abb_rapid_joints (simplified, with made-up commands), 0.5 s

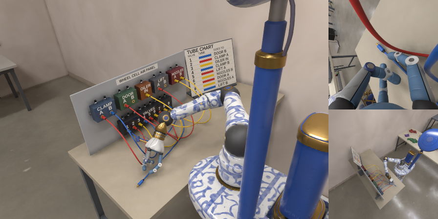R joints 58 89 78 120 123 -47 -57, 413 175 46, -14 71 -69, 13 -68 -72, 31, tips 0 28 102, 18 10 146, -18 10 147. Torso joints 577. Base. Camera -238 599 814, 65 -57 -51, -69 -71 -9
MoveAbsJ [58.0,89.1,77.8,120.0,122.9,-46.7,-57.2], v10, fine, tool0;
g_MoveTo 30.5;
Set_thumb [0.0,28.0,102.4];
Set_index [18.1,10.0,146.1];
Set_middle [-18.3,10.5,147.0];
Set_torso [577.0];
Set_base [0.0,0.0,0.0];

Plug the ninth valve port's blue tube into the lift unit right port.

MoveAbsJ [53.0,90.4,73.8,119.5,118.6,-41.4,-54.0], v100, fine, tool0;
g_MoveTo 30.6;
Set_thumb [0.0,27.9,101.7];
Set_index [18.4,9.9,146.0];
Set_middle [-18.0,10.5,147.1];
Set_base [0.0,0.1,0.0];
